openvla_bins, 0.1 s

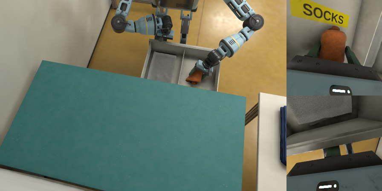R 158 -387 1674, 3 40 91, -97 -19 12, 0. L 359 -132 1577, -41 53 74, -89 -42 -19, 72. Base. Camera 2106, -4 -42 -91

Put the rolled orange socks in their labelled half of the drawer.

128 128 128 128 128 128 0 132 122 118 130 132 124 174 128 128 128
